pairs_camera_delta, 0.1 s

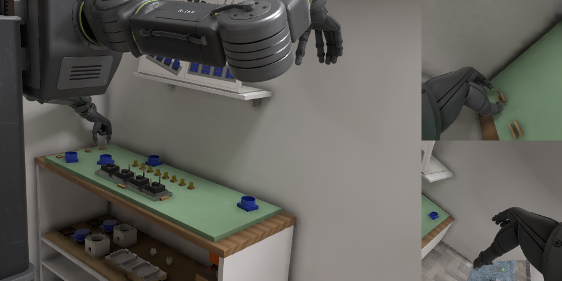R 208 -166 1021, -6 96 26, 68 -15 72, 81, tips 13 -10 103, 18 89 104, 3 90 105, -11 90 102, -24 88 86. L -400 1 1829, -6 96 26, -67 16 -73, 21, tips 12 -15 105, 12 -62 106, 6 -36 62, -8 -34 55, -18 -33 50. Base. Camera 550, 6 -96 -26

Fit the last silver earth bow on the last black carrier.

R: position x=+0 y=+0 z=+0 rotation rx=+0.0 ry=+0.0 rz=+0.1 | L: position x=+0 y=+2 z=+0 rotation rx=+0.1 ry=+0.0 rz=+0.1 grip=-5 thumb thumb_x=+0 thumb_y=-2 thumb_z=+0 index index_x=+0 index_y=+1 index_z=+0 middle middle_x=+0 middle_y=+0 middle_z=+1 ring ring_x=+0 ring_y=+1 ring_z=+0 little little_x=-1 little_y=+0 little_z=-1 | base forward=+0 left=+0 turn_left=+0.0
